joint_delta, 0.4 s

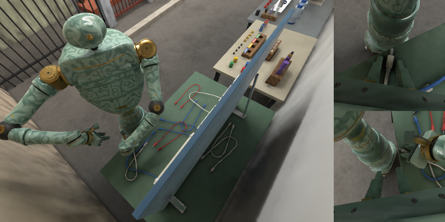R joints 76 58 -96 126 117 -72 -42, 289 -148 992, -26 43 -86, 84 54 1, 30. L joints 55 -3 -92 58 115 -106 -91, 304 -30 815, -50 7 -86, 14 99 0, 30. Torso joints 418. Base. Camera 766 123 1859, -49 13 -86, 35 93 -6

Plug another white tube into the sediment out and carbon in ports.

R501500500501500500501500 L501505499513496504505470 B500500500
